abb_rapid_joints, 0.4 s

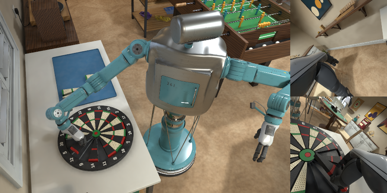R joints 40 42 -6 60 76 -95 -86, 488 -427 76, -1 1 -100, 28 96 0, 17, tips 15 25 124, 15 69 126, 7 45 63. L joints -52 70 72 140 72 -73 33, 353 399 271, 0 0 -100, -100 0 0, 96, tips 15 12 123, 21 -106 124, 4 -106 125. Torso joints 303. Base. Camera 984 62 1149, -64 -18 -74, -31 95 3
T_ROB_R: MoveAbsJ [39.7,42.1,-5.9,60.0,75.8,-94.6,-86.1], vmax, fine, tool0;
T_ROB_R: g_MoveTo 16.8;
T_ROB_R: Set_thumb [15.1,24.8,124.4];
T_ROB_R: Set_index [15.0,68.6,125.6];
T_ROB_R: Set_middle [6.8,44.6,62.8];
T_ROB_L: MoveAbsJ [-52.3,70.4,72.1,140.1,72.3,-73.0,32.8], vmax, fine, tool0;
T_ROB_L: g_MoveTo 96.0;
T_ROB_L: Set_thumb [15.1,12.0,123.1];
T_ROB_L: Set_index [21.2,-105.7,124.2];
T_ROB_L: Set_middle [4.1,-106.2,125.3];
Set_torso [303.0];
Set_base [0.0,0.0,0.0];

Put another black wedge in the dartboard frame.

T_ROB_R: MoveAbsJ [41.7,40.5,-7.5,55.6,74.3,-93.2,-89.5], vmax, fine, tool0;
T_ROB_R: g_MoveTo 1.6;
T_ROB_R: Set_thumb [15.3,34.7,122.4];
T_ROB_R: Set_index [16.2,59.0,123.6];
T_ROB_L: MoveAbsJ [-52.3,70.3,72.0,140.1,72.3,-72.9,32.7], vmax, fine, tool0;
